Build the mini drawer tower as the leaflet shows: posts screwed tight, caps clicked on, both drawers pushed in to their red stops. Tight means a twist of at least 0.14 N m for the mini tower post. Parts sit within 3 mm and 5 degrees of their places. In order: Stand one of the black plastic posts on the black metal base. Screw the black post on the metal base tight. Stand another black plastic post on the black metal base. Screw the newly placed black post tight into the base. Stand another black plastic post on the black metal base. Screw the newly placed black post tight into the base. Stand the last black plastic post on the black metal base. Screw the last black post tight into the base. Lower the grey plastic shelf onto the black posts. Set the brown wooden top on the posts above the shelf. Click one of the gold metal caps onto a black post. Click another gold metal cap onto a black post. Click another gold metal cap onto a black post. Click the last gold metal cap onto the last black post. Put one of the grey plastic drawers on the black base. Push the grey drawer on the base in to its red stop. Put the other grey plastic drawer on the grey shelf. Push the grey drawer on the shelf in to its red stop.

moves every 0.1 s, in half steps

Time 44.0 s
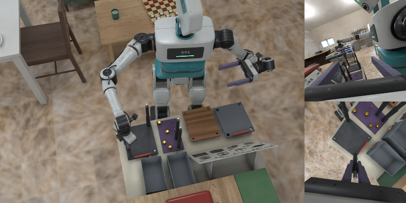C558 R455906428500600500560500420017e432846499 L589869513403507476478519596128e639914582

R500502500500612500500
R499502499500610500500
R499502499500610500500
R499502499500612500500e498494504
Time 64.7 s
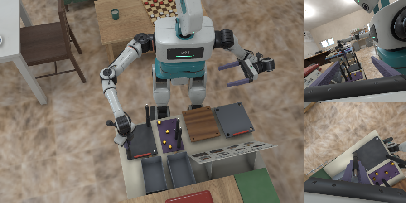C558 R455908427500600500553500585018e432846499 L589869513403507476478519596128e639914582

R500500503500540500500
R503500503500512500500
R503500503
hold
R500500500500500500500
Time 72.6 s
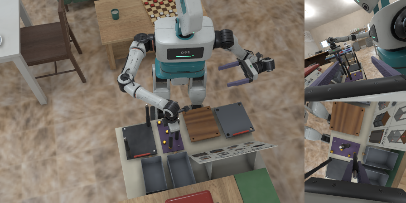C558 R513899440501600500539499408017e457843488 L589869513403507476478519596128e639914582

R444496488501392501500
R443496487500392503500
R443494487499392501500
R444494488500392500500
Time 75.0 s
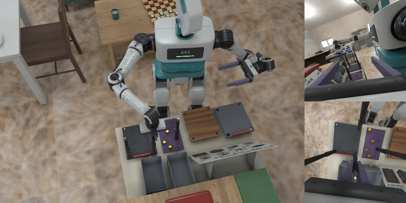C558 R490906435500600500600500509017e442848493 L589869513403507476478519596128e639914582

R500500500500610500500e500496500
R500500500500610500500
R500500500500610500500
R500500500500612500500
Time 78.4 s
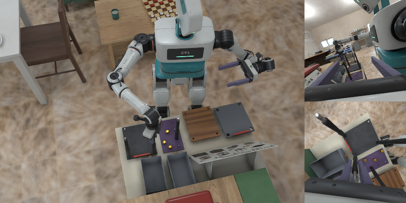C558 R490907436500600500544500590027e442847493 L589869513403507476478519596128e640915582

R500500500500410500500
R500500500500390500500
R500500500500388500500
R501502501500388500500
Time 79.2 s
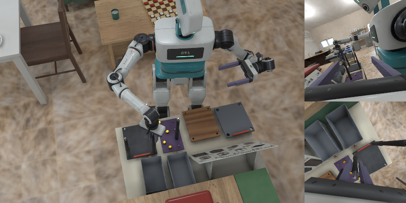C558 R490907436501600500407501538027e442848493 L589869513403507476478519596128e640915582

R500500500500386500500
R500500500500386500500e501496499
R500500500500388500500
R500500500500388500500
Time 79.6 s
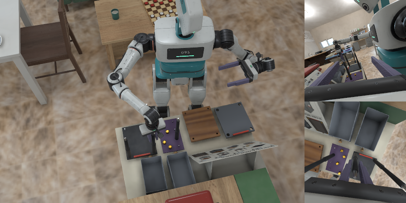C558 R490907436500600501411500454027e442848493 L589869513403507476478519596128e639914582

R500500500499388499500
R500500500499388499500
R500500500500386500500
R500500500500386500500
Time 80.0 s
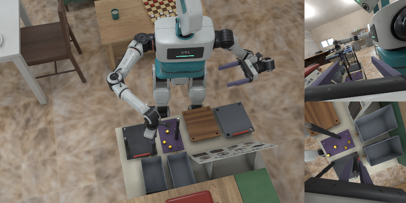C558 R490907436500600500476500403027e442848493 L589869513403507476478519596128e639914582

R500500500500388500500
R500500500499388501500
R500500500500388500500
R500500500500388500500
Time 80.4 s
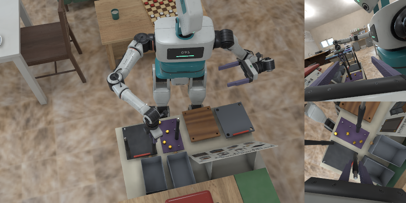C558 R490907436500600500558500418027e442848493 L589869513403507476478519596128e639914582

R500500500500386500500
R500500500500386500500
R500500500500388500500
R500500500500388500500
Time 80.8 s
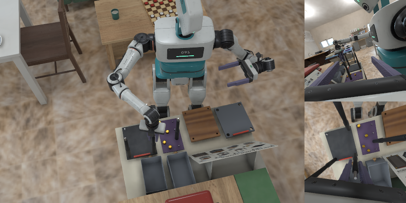C558 R490907436500600500600500491027e442848493 L589869513403507476478519596128e639914582

R500500500499394501473
R500500500499434501500
R500500500500478500500
hold
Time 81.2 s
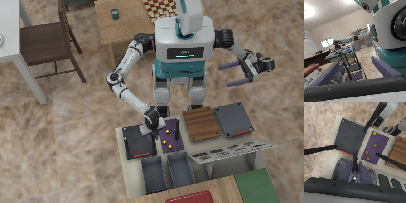C558 R490907436500600500591500541027e442849493 L589869513403507476478519596128e639914582

hold
hold
R500500500500508500500
R500500500500548500500
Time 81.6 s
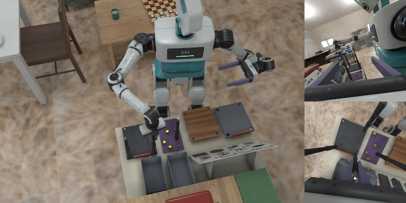C558 R490907436500600500592500538017e442849493 L589869513403507476478519596128e639914582

R500500500500590500500e501494499
R500500500500608500500
R500500500500612500500
R500500500500614500500
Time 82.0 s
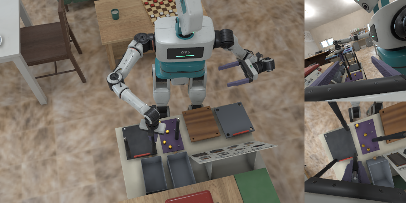C558 R490907436500600500593500464017e442848493 L589869513403507476478519596128e639914583

R500500500500614500500
R499500501501614499500
R499500501501612499500
R499500501501612499500
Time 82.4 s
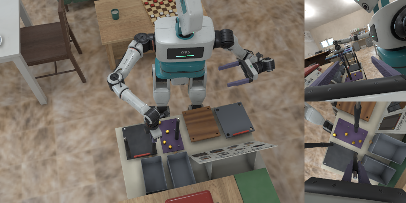C558 R490907436500600500534500406017e442848493 L589869513403507476478519596128e639914583

R499500501501614499500e500494500
R499500501501614499500
R499500501501612499500
R499500501500612500500
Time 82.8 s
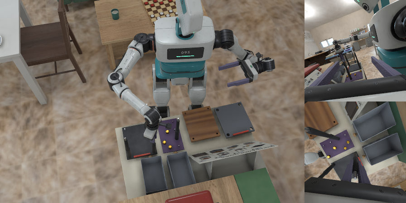C558 R490907435500600500451500413017e442847493 L589869513403507476478519596128e639914582

R499500501500614500500
R499500501500614500500
R499500501500612500500
R499500501500612500500
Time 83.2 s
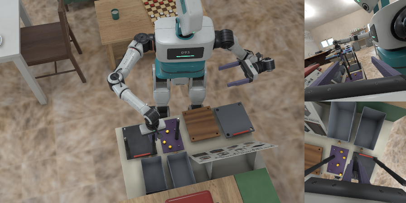C558 R490907435500600500402500480017e442848493 L589869513403507476478519596128e639914582

R500500503500614500500
R500500503500614500500
R500500503500612500500
R500500503500612500500
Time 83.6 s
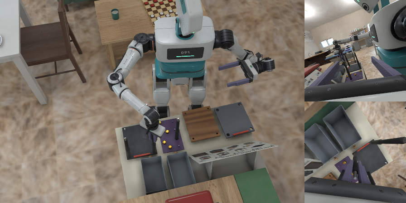C558 R490907435500600500421500562017e442848493 L589869513403507476478519596128e639914582

R501500501500612500500e499494501
R501500501500612500500
R500500500500612500500
R500500500500614500500
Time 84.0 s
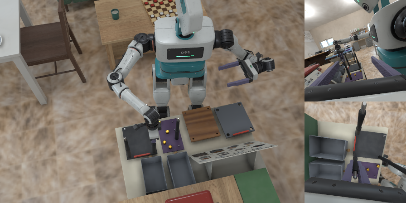C558 R490907436500600500495500600017e442847493 L589869513403507476478519596128e639914582

R500500500500606500500
R500500500500566500500
hold
hold
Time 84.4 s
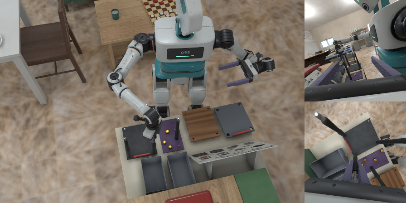C558 R490907436500600500544500590017e442847493 L589869513403507476478519596128e639914582

hold
R500500500500500500510
hold
hold
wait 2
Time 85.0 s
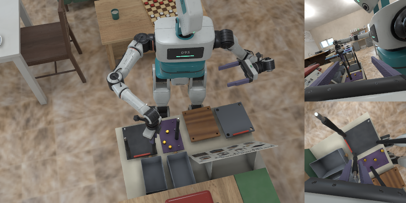C558 R490907436500600500544500590027e442847493 L589869513403507476478519596128e639914582

hold
R500500500500474500500
R500500500500430500500
R500500500500398500500
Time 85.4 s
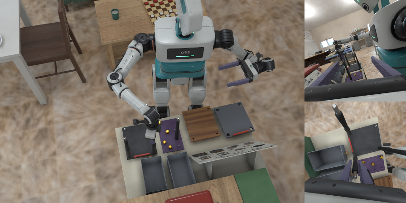C558 R490907436500600500511500599027e442847493 L589869513403507476478519596128e639914582

R500500500500388500500
R500500500500388500500
R500500500500388500500
R500500500497386500500
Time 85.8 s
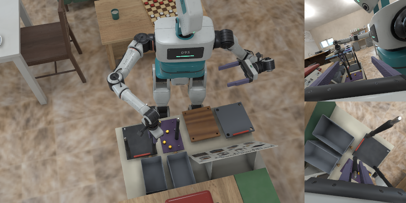C558 R490907436500600500440500580027e442848493 L589869513403507476478519596128e639914582

R500500500499386499500
R500500500500388500500
R500500500500388500500
R500500500500386500500
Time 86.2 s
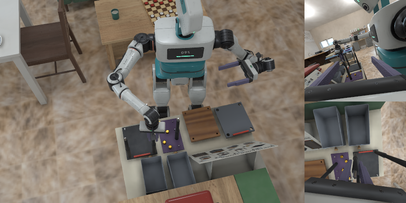C558 R490907436500600500400500496027e442848493 L589869513403507476478519596128e639914582

R500500500500388500500
R500500500500388500500
R500500500500386500500
R501500501500386500500e500496500
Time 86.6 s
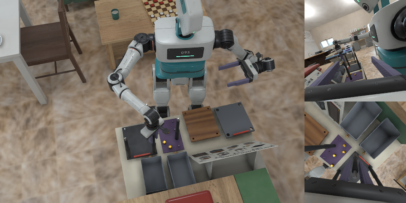C558 R490907436500600500438500421027e442848493 L589869513403507476478519596128e639914582

R501500501500388500500
R500500500500388500500
R499502499500388500500
R500500500500388500500
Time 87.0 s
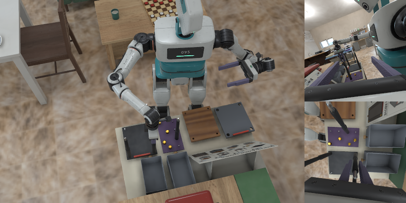C558 R490907436500600500508500400027e442848493 L589869513403507476478519596128e639914583

R500500500500388500500
R500500500500386500500
R500500500500386500500
R500500500500388500500
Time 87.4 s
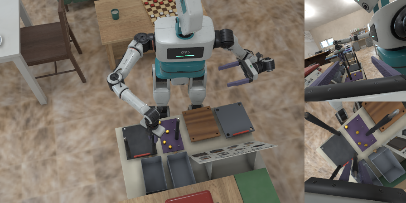C558 R490907436500600500587500450027e442848493 L589869513403507476478519596128e639914583

R500500500500388500500
R500500500500388500500
R500500500500388500500
R500500500500412500473
